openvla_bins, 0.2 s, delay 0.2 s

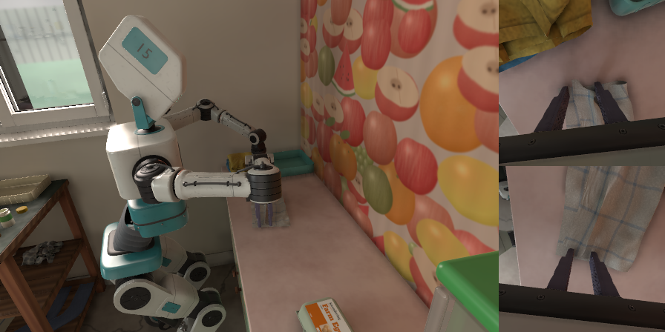R 60 222 1134, 8 90 42, 99 -11 5, 32. L 58 105 1382, 9 90 43, 100 -7 -5, 50. Base. Camera 701, -8 -90 -43

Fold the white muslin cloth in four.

126 111 120 128 130 129 71 127 112 120 127 130 131 99 128 128 128
